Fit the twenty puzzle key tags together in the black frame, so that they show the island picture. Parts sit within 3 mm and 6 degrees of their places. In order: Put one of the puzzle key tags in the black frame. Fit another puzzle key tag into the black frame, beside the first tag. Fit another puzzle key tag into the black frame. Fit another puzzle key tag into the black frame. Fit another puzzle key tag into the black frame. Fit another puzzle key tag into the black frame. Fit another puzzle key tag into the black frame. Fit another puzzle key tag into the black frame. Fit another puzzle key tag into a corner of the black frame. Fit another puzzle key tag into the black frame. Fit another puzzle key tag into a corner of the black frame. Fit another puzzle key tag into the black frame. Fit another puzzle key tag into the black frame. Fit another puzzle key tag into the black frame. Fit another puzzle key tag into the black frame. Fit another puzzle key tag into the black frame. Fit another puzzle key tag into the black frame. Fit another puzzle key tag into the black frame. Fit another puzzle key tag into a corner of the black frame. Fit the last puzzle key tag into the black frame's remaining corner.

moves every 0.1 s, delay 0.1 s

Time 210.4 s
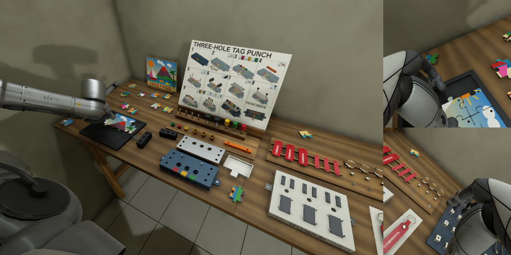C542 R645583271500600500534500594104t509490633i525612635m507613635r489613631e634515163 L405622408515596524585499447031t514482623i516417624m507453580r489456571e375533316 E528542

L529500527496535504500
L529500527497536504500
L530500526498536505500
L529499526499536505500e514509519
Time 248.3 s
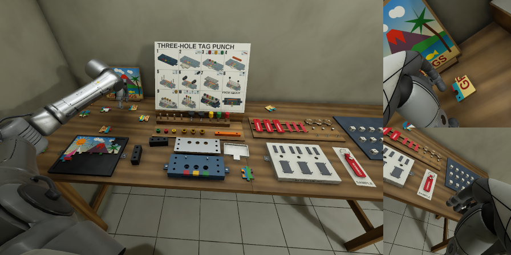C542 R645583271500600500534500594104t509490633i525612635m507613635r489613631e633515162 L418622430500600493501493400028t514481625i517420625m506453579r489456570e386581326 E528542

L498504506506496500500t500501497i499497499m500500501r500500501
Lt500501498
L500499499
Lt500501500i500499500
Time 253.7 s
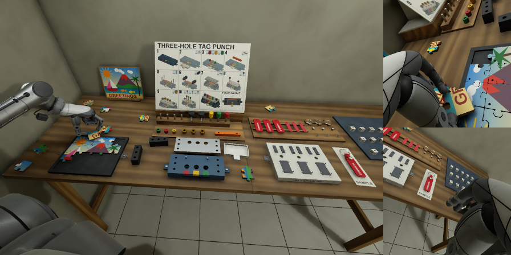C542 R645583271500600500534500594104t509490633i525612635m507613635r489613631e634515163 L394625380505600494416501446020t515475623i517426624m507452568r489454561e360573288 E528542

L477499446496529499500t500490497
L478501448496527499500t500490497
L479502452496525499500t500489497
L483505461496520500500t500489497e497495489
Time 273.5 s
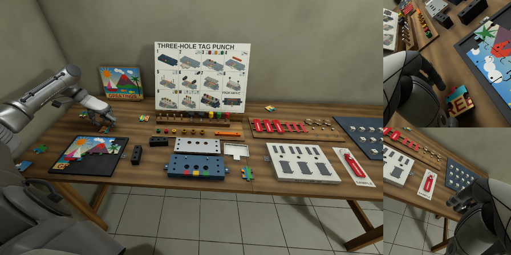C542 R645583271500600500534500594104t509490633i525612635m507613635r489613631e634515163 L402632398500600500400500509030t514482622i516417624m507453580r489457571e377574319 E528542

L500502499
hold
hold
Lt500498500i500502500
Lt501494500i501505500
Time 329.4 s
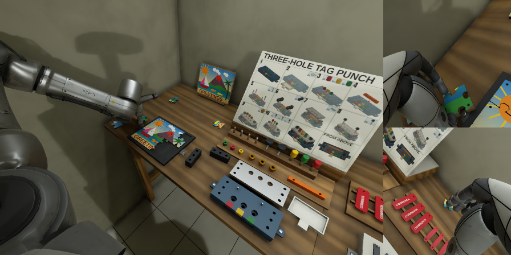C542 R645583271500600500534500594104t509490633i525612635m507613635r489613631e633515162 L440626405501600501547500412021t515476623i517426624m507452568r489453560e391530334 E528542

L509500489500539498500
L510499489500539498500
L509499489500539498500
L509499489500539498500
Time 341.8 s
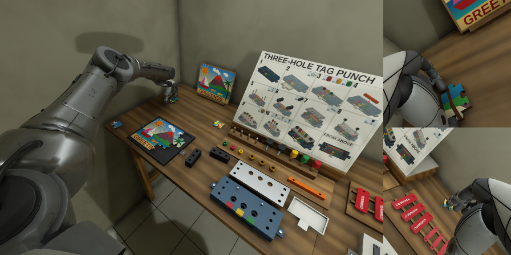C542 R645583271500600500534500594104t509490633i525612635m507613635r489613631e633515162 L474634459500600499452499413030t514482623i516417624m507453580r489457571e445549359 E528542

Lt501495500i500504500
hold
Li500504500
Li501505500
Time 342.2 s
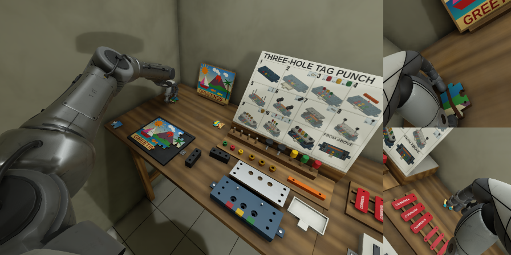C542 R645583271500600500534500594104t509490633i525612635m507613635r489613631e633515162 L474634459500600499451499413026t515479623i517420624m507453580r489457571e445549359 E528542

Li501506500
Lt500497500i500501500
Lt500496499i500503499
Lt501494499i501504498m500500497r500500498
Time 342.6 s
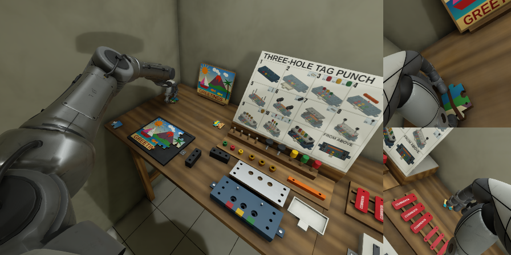C542 R645583271500600500534500594104t509490633i525612635m507613635r489613631e633515162 L474634459500600499451499413023t515478623i517424624m507453580r489457571e445549359 E528542

L499496499t500496499i501505498r500500497
L499493499t500495499i501506498m500500496r500500497
L500488498t500495499m500500497r500500497
L500484498t500494499i500506499m500500497r500499497
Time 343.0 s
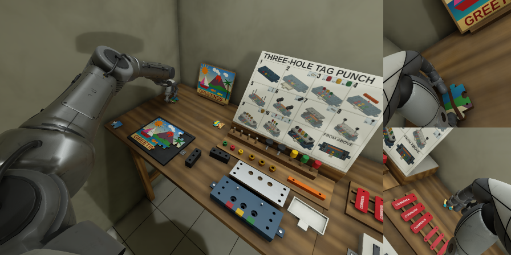C542 R645583271500600500534500594104t509490633i525612635m507613635r489613631e633515162 L474633459500600499452499413020t515476622i518425623m507453577r489457569e444548359 E528542

L500483498t501493498i501507498m500500497e504490500
L499486498t500492498i501508498m500500497r500499498e504492499
L500491498t501491498i502509497m500500497r500499497e503497500
Lt501490498i502510497m500499497e502501499
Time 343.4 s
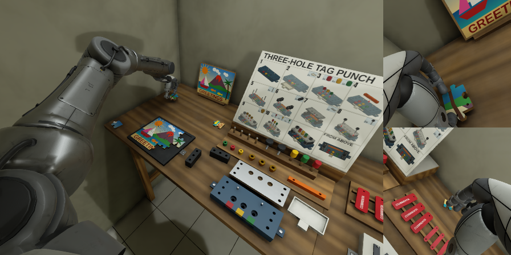C542 R645583271500600500534500594104t509490633i525612635m507613635r489613631e633515162 L474627459500600500452500413020t515476622i517426624m507453573r489456565e444543359 E528542

Lt501489498r500499497
hold
Lt501489497i501511496m500499498r500499498
hold
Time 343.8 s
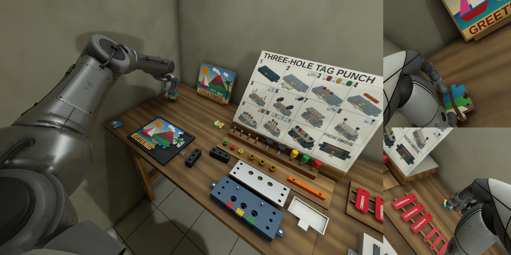C542 R645583271500600500534500594104t509490633i525612635m507613635r489613631e633515162 L474626459500600499452499413020t515475622i518425624m507452570r489454561e444542359 E528542

hold
L499498499
hold
hold
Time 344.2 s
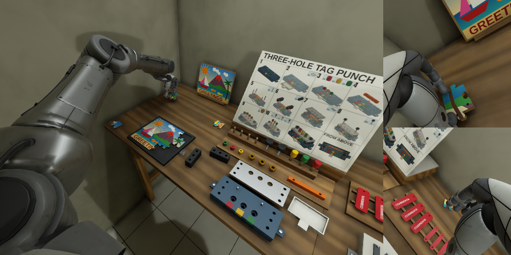C542 R645583271500600500534500594104t509490633i525612635m507613635r489613631e633515162 L474626459500600499452499413021t515475622i517425624m507451568r489454560e444542359 E528542

hold
L501499487500511500500
L502499475500523500500
L501498466500531499500
L502498462499536498500
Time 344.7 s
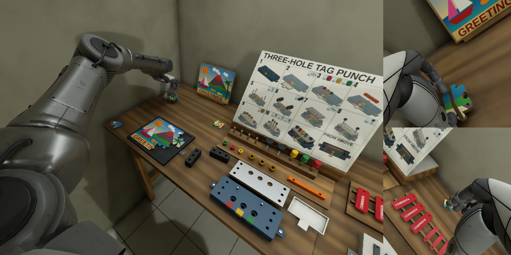C542 R645583271500600500534500594104t509490633i525612635m507613635r489613631e633515162 L474626455499600499439499421021t515475622i517425624m507451568r489454560e438541358 E528542

L503498460499538498500e478513496
L504499460498539498500e490513498
L505498460498539499500
L504498460497539499500
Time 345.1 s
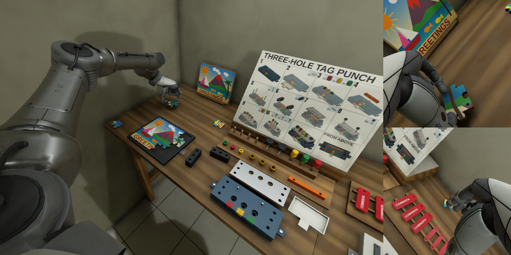C542 R645583271500600500534500594104t509490633i525612635m507613635r489613631e633515162 L476626439500600499407500463021t515475622i517425624m507451568r489454560e427544355 E528542

L503499459497538499500
L504499459497538499500e509507504
L504499460498539500500
L504499460498539501500
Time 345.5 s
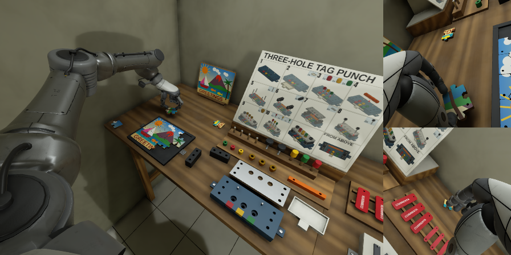C542 R645583271500600500534500594104t509490633i525612635m507613635r489613631e633515162 L478626423500600497401500516021t515475622i517425624m507451568r489454560e425547355 E528542

L504500460498538501500
L505499459497538501500e512500504
L504499459497539501500e512498503
L504498459498539501500e509497503
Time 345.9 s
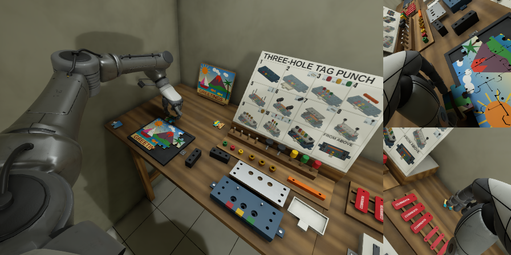C542 R645583271500600500534500594104t509490633i525612635m507613635r489613631e633515162 L479626407497600497425500566021t515475622i517425624m507451568r489454560e427548356 E528542

L504498459498539502500e507497501
L504499459499538502500e506497502
L504499460499538502500e507496502
L503499460499538502500e507496502
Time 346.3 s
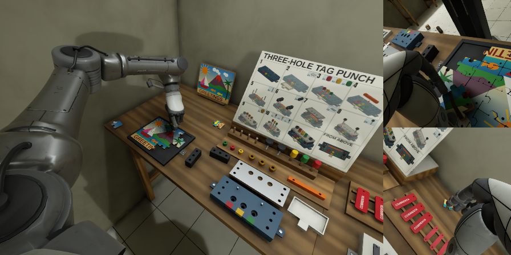C542 R645583271500600500534500594104t509490633i525612635m507613635r489613631e633515162 L481626390493600498471500596021t515475622i517425624m507451568r489454560e428545356 E528542

L504499460499538502500e508495502
L503500461499537502500
L503501464499534501500
L502504467499530501500
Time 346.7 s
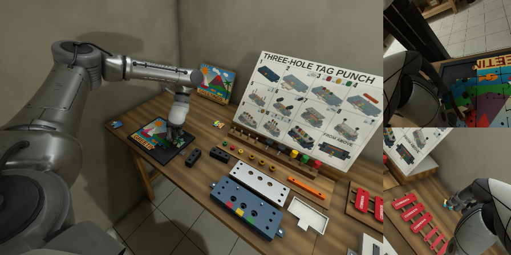C542 R645583271500600500534500594104t509490633i525612635m507613635r489613631e633515162 L482626376491600502518500598021t515475622i517425624m507451568r489454560e429543356 E528542

L502506473500525501500
L501507479500519501500
L500504488499511501500
hold
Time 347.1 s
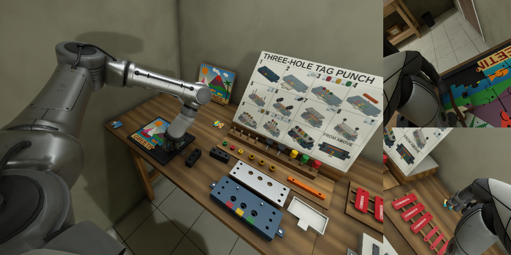C542 R645584271500600500534500594104t509490633i525612635m507613635r489613631e633515162 L483628364491599506556500583021t515475622i517425624m507451568r489454560e431544357 E528542

hold
hold
hold
hold
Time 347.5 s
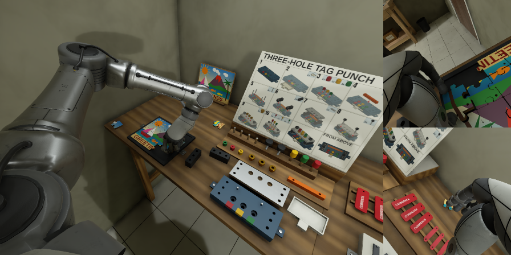C542 R645584271500600500534500594104t509490633i525612635m507613635r489613631e633515162 L483628362490599506561501579021t515475622i517425624m507451568r489454560e431544357 E528542

L498500500
hold
hold
L499500500
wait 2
L499500499501500500500
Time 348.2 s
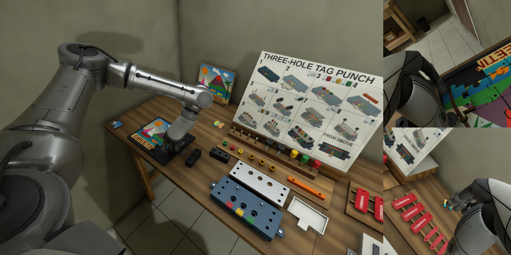C542 R645584271500600500534500594104t509490633i525612635m507613635r489613631e633515162 L483629363490599506561501579021t515475622i517425624m507451568r489454560e431544357 E528542

L499501499
L499501500
L499501500
L499501500
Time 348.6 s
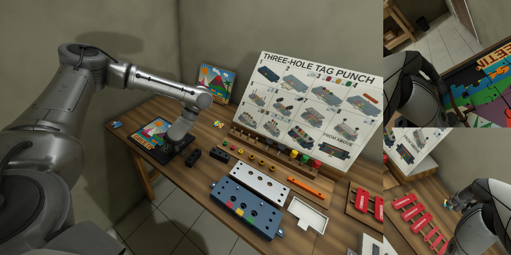C542 R645584271500600500534500594104t509490633i525612635m507613635r489613631e633515162 L483629363490599506561501579021t515475622i517425624m507451568r489454560e431545357 E528542

L499502499
L499502499
L499502499
Le505497501
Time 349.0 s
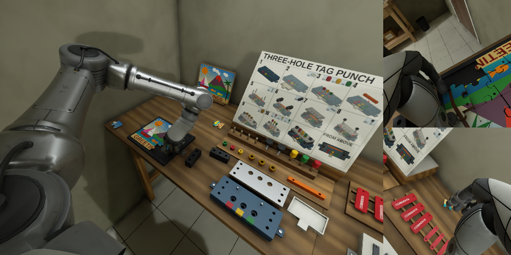C542 R645584271500600500534500594104t509490633i525612635m507613635r489613631e633515162 L483630363490599506561501579021t515475622i517425624m507451568r489454560e431545357 E528542

hold
hold
hold
L499500500499500499500
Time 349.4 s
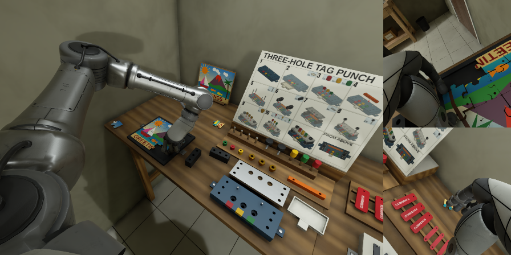C542 R645583271500600500534500594104t509490633i525612635m507613635r489613631e633515162 L483630363490599506561501579021t515475622i517425624m507451568r489454560e432544357 E528542

L499501500497500498500t501492498i501508497
Lt500497499i500503499
Lt500501500i500499500
hold
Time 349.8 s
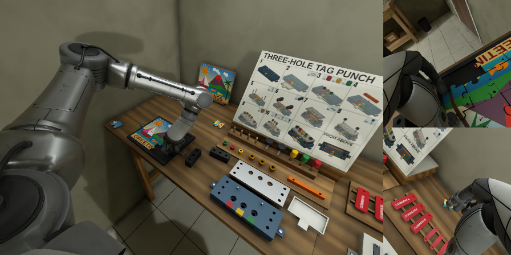C542 R645583271500600500534500594104t509490633i525612635m507613635r489613631e633515162 L483630363492600504561502579021t515475622i517425624m507451568r489454560e432544357 E528542

Lt500502500i500498500
Lt499503500i499496500m500501504r500501504
Lt500502500m500502507r500501506
Lm500502508r500501506
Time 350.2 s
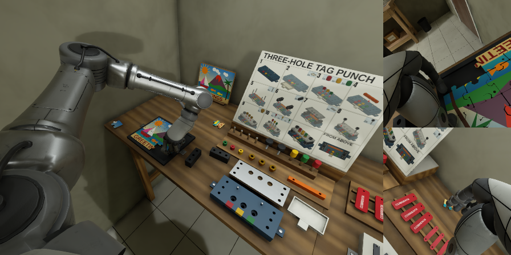C542 R645583271500600500534500594104t509490633i525612635m507613635r489613631e633515162 L483630363492600504561502579024t515478622i517422624m507452570r489454563e432544357 E528542

L499499500m500500506r500501505
L499496500m500500505r500502505
L499492499t500501500i500499499
L499486499t499504501i499496500m500500502
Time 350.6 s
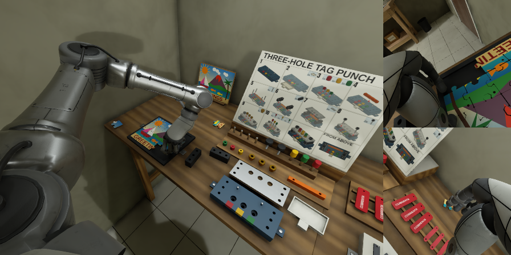C542 R645583271500600500534500594104t509490633i525612635m507613635r489613631e633515162 L483630363492600504561502579025t515478622i517421624m507453578r489456569e431544357 E528542

L499482499r500500501
L499483500i500498500
L499487500t500501500
L499493500
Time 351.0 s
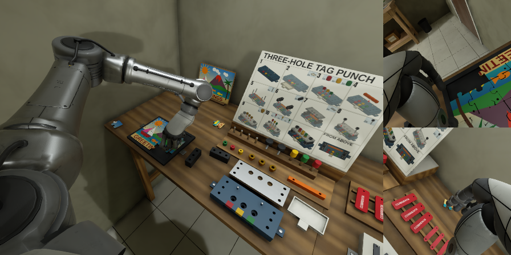C542 R645583271500600500534500594104t509490633i525612635m507613635r489613631e633515162 L483623363492600504561502579030t514482623i516417624m507453580r489457571e430541356 E528542

L499497500
hold
hold
L493498507500488500500
L487496516500475499500
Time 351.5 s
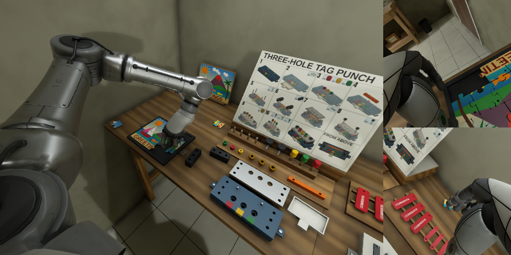C542 R645583271500600500534500594104t509490633i525612635m507613635r489613631e633515162 L483622363492600504561502579030t514482623i517417624m507453580r489457571e430540356 E528542

L482496522500467499500
L480496525500463498500e479498493
L479494526500461498500e478497492
L479494526500461499500e480496492
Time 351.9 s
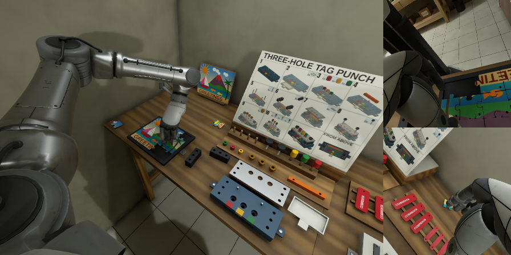C542 R645583271500600500534500594104t509490633i525612635m507613635r489613631e633515162 L478621370492600501529502596030t514482623i517417624m507453580r489457571e422539354 E528542

L479494525500461499500
L479495526501461499500
L479495526501461499500
L480495525501461499500
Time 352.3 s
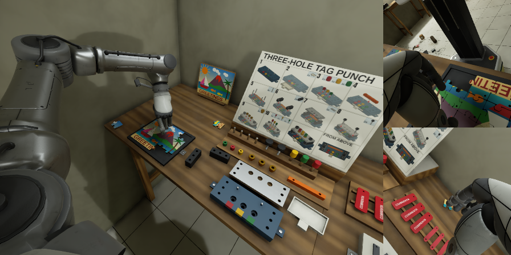C542 R645584271500600500534500594104t509490633i525612635m507613635r489613631e633515162 L469619382494600496465502594030t514482623i517417624m507453580r489457571e413538350 E528542

L481494525502462499500e480494488
L481494523502464499500e481493488
L484495519502470499500e484495490
L488497513501478500500e489496492
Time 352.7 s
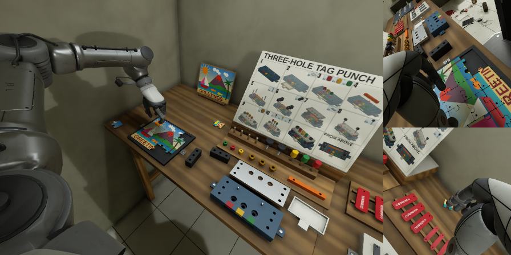C542 R645583271500600500534500594104t509490633i525612635m507613635r489613631e633515162 L462616393498600495421501561030t514482623i517417624m507453580r489457571e404536345 E528542

L494498507501488500500
hold
hold
hold
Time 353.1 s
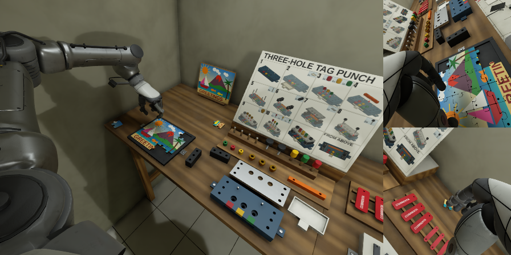C542 R645583271500600500534500594104t509490633i525612635m507613635r489613631e633515162 L459616397499600496410501543030t514482623i517417624m507453580r489457571e400535342 E528542

hold
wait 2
L500499498
hold
hold
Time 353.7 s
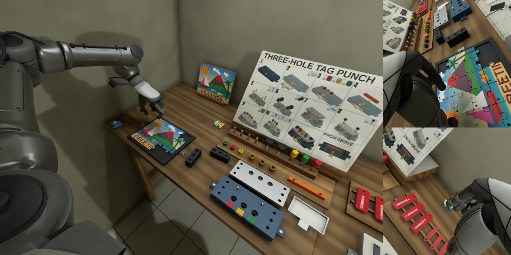C542 R645583271500600500534500594104t509490633i525612635m507613635r489613631e633515162 L459616397499600496410501543030t514482623i517417624m507453580r489457571e400535342 E528542

hold
B498499496
B493495485
B486489469
B479484453
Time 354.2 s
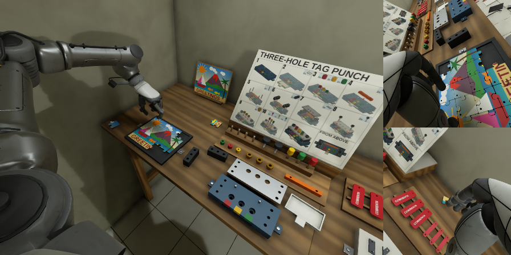C542 R645583270500600500534500594104t509490633i525612635m507613635r489613631e634515163 L459616396499600496410501543030t514482623i517417624m507453580r489457571e399535340 E528542

B473480440
B468478432
B466477429
B467477429
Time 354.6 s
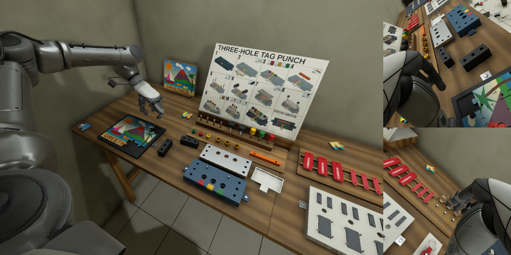C542 R645583270500600500534500594104t509490633i525612635m507613635r489613631e633514168 L458615397499600496410501543030t514482623i517417624m507453580r489457571e396534341 E528542

B470479434
B474482443
B480486456
B488491472
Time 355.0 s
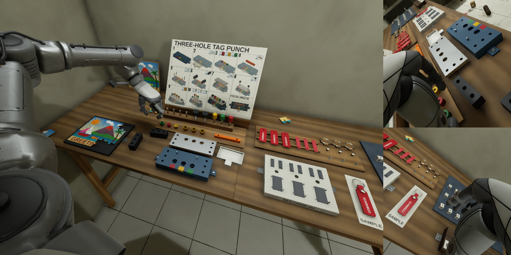C542 R645583271500600500534500594104t509490633i525612635m507613635r489613631e633515167 L458615397499600496410500543030t514482623i517417624m507453580r489457571e397535343 E528542

hold
hold
hold
hold
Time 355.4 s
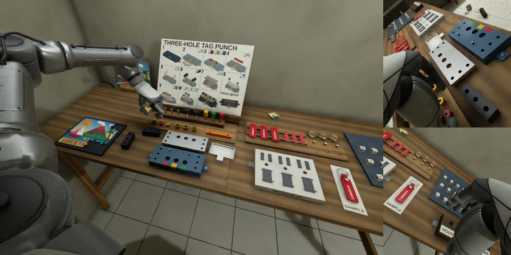C542 R645583271500600500534500594104t509490633i525612635m507613635r489613631e633515163 L459616397499600496410501543030t514482623i517417624m507453580r489457571e400535343 E528542

hold
hold
hold
hold
